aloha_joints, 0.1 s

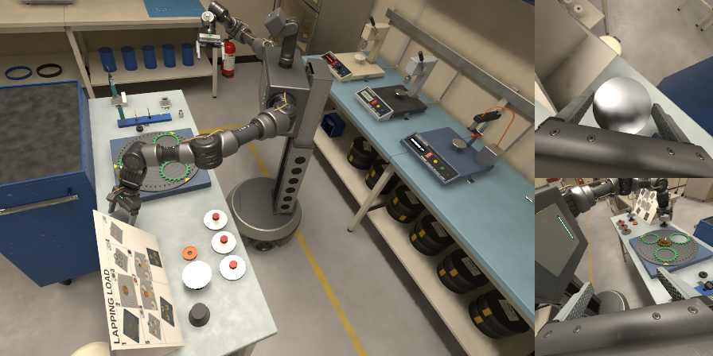R joints 74 61 -36 125 -64 44 -100, 390 -198 329, -12 87 -48, 99 16 4, 110. L joints 94 44 -108 51 -64 -13 -33, 685 595 70, 32 36 -88, 75 -66 0, 99. Torso joints 722. Base. Camera 306 1244 1093, -15 -65 -75, -99 6 14
[1.643, 0.765, -1.888, 0.897, -1.119, -0.219, -0.579, 0.90, 1.284, 1.072, -0.625, 2.184, -1.115, 0.773, -1.750, 1.00, 0.722, 0.000, 0.000, 0.000]

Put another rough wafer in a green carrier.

[1.674, 0.814, -1.871, 1.048, -1.156, -0.265, -0.537, 0.88, 1.283, 1.073, -0.624, 2.186, -1.114, 0.773, -1.748, 1.00, 0.722, 0.000, 0.000, 0.000]
